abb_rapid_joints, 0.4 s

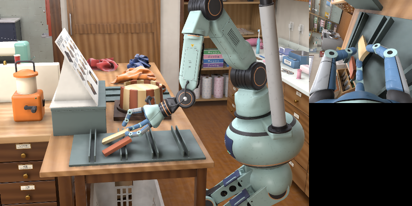R joints -38 25 133 -134 55 -16, 465 219 69, 88 -1 -48, -48 2 -88, 31, tips 0 -19 143, 24 10 145, -23 9 145. Torso joints 180. Base. Camera 375 1690 633, -1 -95 -30, -100 1 0
MoveAbsJ [-37.7,24.6,132.6,-134.4,55.2,-15.9], vmax, fine, tool0;
g_MoveTo 30.7;
Set_thumb [0.0,-18.9,143.4];
Set_index [24.0,10.0,145.3];
Set_middle [-23.3,9.3,145.1];
Set_torso [180.0];
Set_base [0.0,0.0,0.0];

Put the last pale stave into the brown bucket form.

MoveAbsJ [-35.6,17.8,128.1,-122.3,38.0,-31.1], vmax, fine, tool0;
g_MoveTo 16.0;
Set_thumb [0.0,-18.7,143.3];
Set_index [12.6,8.0,141.3];
Set_middle [-12.2,7.3,141.3];
Set_base [-0.1,0.2,0.0];
